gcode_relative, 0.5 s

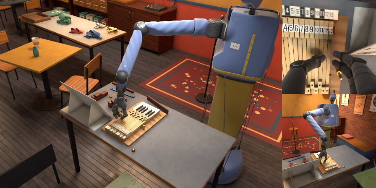R 702 -726 77, 1 -6 -100, -21 -98 5, 20, tips 0 -22 176, 15 20 178, -15 20 178. Base. Camera 1999 87 1293, -75 -37 -55, -45 89 2

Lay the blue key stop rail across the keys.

G91 G1 X-7.6 Y-4.6 Z51.1 A0.1 B-0.1 C-1.4 S35.4
M100 (thumb) 0.0 -7.9 0.1
M100 (index) 0.0 8.5 -0.1
M100 (middle) 0.0 7.1 -0.1
